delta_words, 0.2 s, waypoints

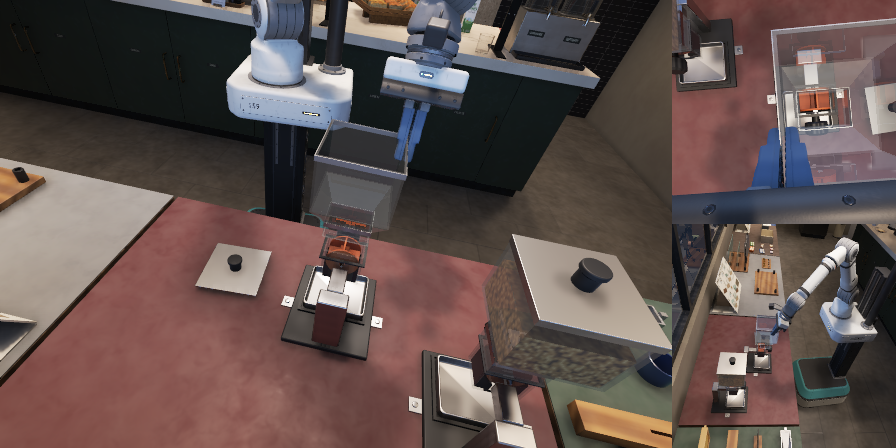R 133 241 452, -8 93 -37, -98 -2 18, 3. Camera 577, 8 66 75, 99 -12 0

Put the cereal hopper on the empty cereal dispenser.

R right 2 down 6 near 13 tipnear 1 tipleft 1 close 3
